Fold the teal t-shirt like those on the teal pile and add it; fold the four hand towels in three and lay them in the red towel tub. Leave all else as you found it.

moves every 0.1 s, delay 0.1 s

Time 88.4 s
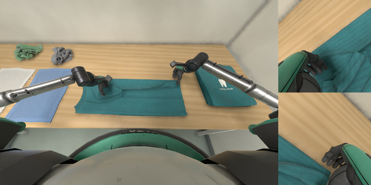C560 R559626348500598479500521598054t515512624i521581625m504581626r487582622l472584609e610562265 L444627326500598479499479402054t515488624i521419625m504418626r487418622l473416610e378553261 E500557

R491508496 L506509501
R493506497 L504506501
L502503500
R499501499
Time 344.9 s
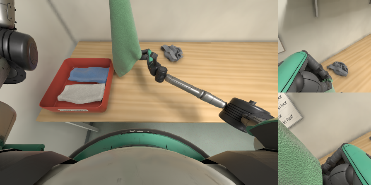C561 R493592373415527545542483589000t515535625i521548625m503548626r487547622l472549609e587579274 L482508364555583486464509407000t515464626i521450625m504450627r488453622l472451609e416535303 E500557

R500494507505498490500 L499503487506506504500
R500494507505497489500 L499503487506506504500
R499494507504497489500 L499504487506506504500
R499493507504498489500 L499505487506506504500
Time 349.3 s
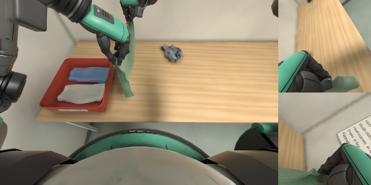C561 R483556394486588546413467537000t515536625i521548625m504548626r487547622l472549609e566504302 L481552309488599508403490477000t515463625i521450625m504450627r488453622l472451609e399552288 E500557

R497495500501498496500 L501505495
hold
hold
hold
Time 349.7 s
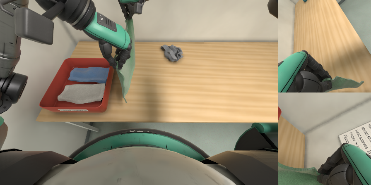C561 R482554394489588547411470534000t515536625i521548625m504548626r487547622l472549609e564504303 L481554307486599509403488479000t515463625i521450625m504450627r488453622l472451609e399553288 E500557

hold
hold
hold
hold
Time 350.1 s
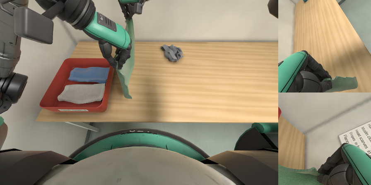C561 R482554394489588547411470534000t515536625i521548625m504548626r487547622l472549609e564504303 L481554307486599509403488479000t515463625i521450625m504450627r488453622l472451609e399553288 E500557

hold
hold
hold
hold
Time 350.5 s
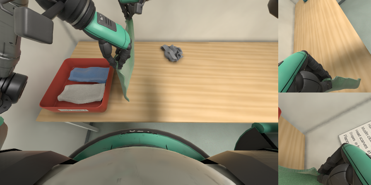C561 R482554394489588547411470534000t515536625i521548625m504548626r487547622l472549609e564504303 L481554307486599509403488479000t515463625i521450625m504450627r488453622l472451609e399553288 E500557

hold
hold
hold
hold
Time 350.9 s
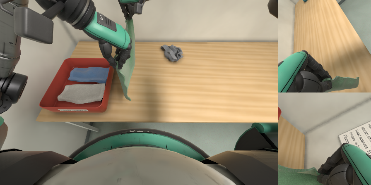C561 R482554394489588547411470534000t515536625i521548625m504548626r487547622l472549609e564504303 L481554307486599509403488479000t515463625i521450625m504450627r488453622l472451609e399553288 E500557

hold
hold
hold
hold
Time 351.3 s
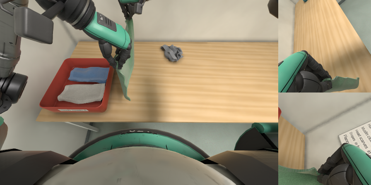C561 R482554394489588547411470534000t515536625i521548625m504548626r487547622l472549609e564504303 L481554307486599509403488479000t515463625i521450625m504450627r488453622l472451609e399553288 E500557

hold
hold
hold
hold
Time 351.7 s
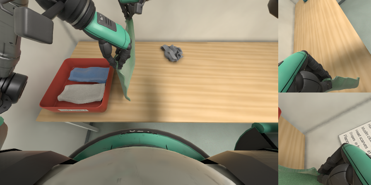C561 R482554394489588547411470534000t515536625i521548625m504548626r487547622l472549609e564504303 L481554307486599509403488479000t515463625i521450625m504450627r488453622l472451609e399553288 E500557

hold
hold
hold
hold
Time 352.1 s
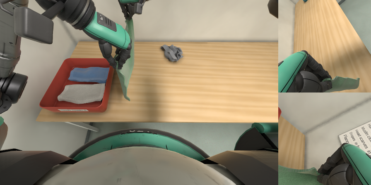C561 R482554394489588547411470534000t515536625i521548625m504548626r487547622l472549609e564504303 L481554307486599509403488479000t515463625i521450625m504450627r488453622l472451609e399553288 E500557

hold
hold
hold
hold
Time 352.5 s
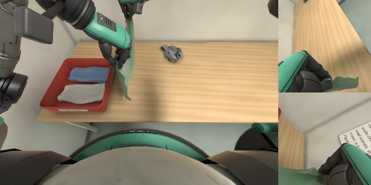C561 R482554394489588547411470534000t515536625i521548625m504548626r487547622l472549609e564504303 L481554307486599509403488479000t515463625i521450625m504450627r488453622l472451609e399553288 E500557

hold
hold
hold
hold
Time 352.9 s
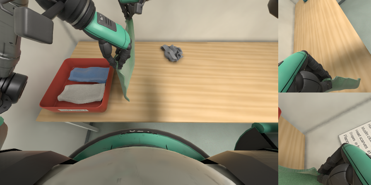C561 R482554394489588547411470534000t515536625i521548625m504548626r487547622l472549609e564504303 L481554307486599509403488479000t515463625i521450625m504450627r488453622l472451609e399553288 E500557

hold
hold
hold
hold
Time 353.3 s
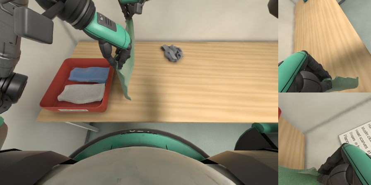C561 R482554394489588547411470534000t515536625i521548625m504548626r487547622l472549609e564504303 L481554307486599509403488479000t515463625i521450625m504450627r488453622l472451609e399553288 E500557

hold
hold
hold
hold
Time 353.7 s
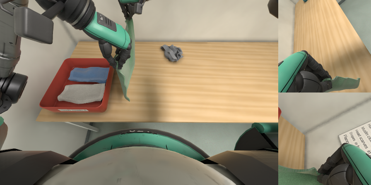C561 R482554394489588547411470534000t515536625i521548625m504548626r487547622l472549609e564504303 L481554307486599509403488479000t515463625i521450625m504450627r488453622l472451609e399553288 E500557

hold
hold
hold
hold
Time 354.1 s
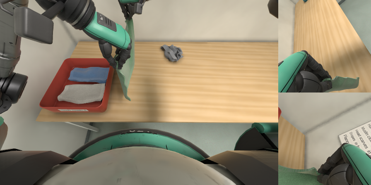C561 R482554394489588547411470534000t515536625i521548625m504548626r487547622l472549609e564504303 L481554307486599509403488479000t515463625i521450625m504450627r488453622l472451609e399553288 E500557

R497500500 L497501499
R493501501501500500500 L493503499
R486504501501501501500 L487506498
R482508502502501501500 L483511496
R483514501502502501500 L485518495
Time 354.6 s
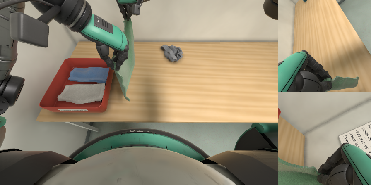C561 R480555395488587547411469535000t515536625i521548625m504548626r487547622l472549609e562504303 L478555307486599509403488479000t515463625i521450625m504450627r488453622l472451609e396554285 E500557

R489520501502502502500 L491525494500500501500
R500525500 L500528494500500502500
R510529500501501502500 L509528495500500503500
R515528501501500503500 L515527496500500503500
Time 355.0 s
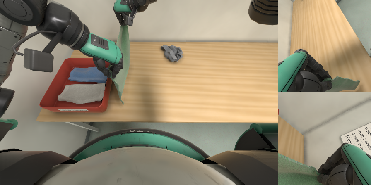C561 R476565395488586550413467536000t515536625i521548625m504548626r487547622l472549609e559508305 L475566305485598509403487479000t515463625i521450625m504450627r488453622l472451609e391558277 E500557

R517527501500500503500 L517527496
R520525500500500502500 L519525496500500502500
R522523499500500502500 L522522496500500502500
R525520500500500502500 L525520496500500502500
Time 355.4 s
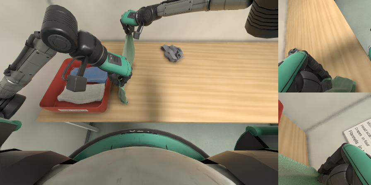C561 R483576395484585550414463536000t515536625i521548625m504548626r487547622l472549609e566516305 L482577303481598509404483480000t515463625i521450625m503450627r488453622l472451609e396563279 E500557

R527519500500500502500 L527519497500500502500
R528518501500500502500 L527518498500500502500
R527519500500500502500 L527518497500500502500
R527519500 L527518497500500502500
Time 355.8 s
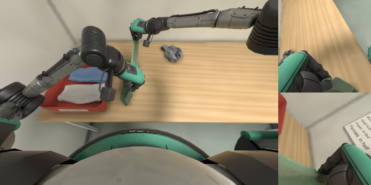C561 R493584395482585549415461536000t515536625i521548625m504548626r487547622l472549609e577527304 L492585302478597509404480480000t515463625i521450625m503450627r488453622l472451609e405568284 E500557

R526519500501500502500 L527518498501500502500
R526519501501500502500 L526519498501500502500
R526520501500500502500 L525520498500500502500
R526520501500500502500 L525521498500500502500
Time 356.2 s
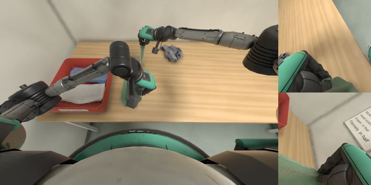C561 R502591395480584550416459536000t515536625i521548625m504548626r487547622l472549609e584537300 L502592302475596509405477480000t515463625i521450625m503450627r488453622l472451609e413571287 E500557

R525521500500500502500 L525521499500500502500
R525522500500500503500 L525521498500500502500
R525522501 L524521498500500502500
R525522500501500502500 L524521498500500502500
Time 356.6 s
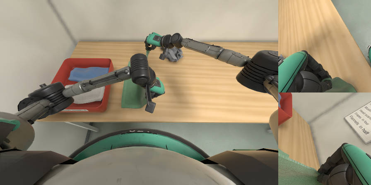C561 R514601395476584549418456536000t515536625i521547625m504548626r487547622l472549609e588553294 L513602301471595509406474480000t515463625i521450625m503450627r488453622l472451609e425575289 E500557

R524521500501500503500e502521489 L525521499500499502500
R524521500500500503500e500519490 L525521499500499502500
R524521501500501503500e497518491 L525521499500500502500
R524522501 L524521499500500503500
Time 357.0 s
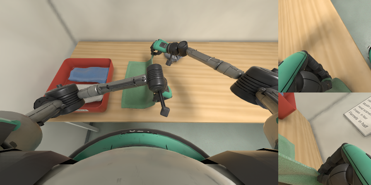C561 R523609395474583550419453536000t515536625i521547625m504548626r487547622l472549609e589559290 L521610301468594509407471479000t515463625i521450625m503450627r488453622l472451609e432576289 E500557

R523521500501500501500 L524522499500500503500
R523521500 L524522499500500504500
R523521500500500501500 L524522499500500504500
R524520501500500501500 L525521499500500504500
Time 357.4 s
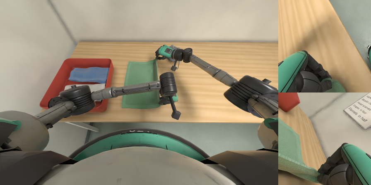C561 R534619395472582550420451536000t515536625i521547625m504548626r487547622l472549609e586567287 L532621301463592509409465480000t515463625i521450625m503450627r488453622l472451609e446578288 E500557

R523519500500500501500 L526520499500500504500e530496500
R522517500 L524517499501500504500e528490504
R519514500 L521513499e524491503
R514508501 L516508499500500501500
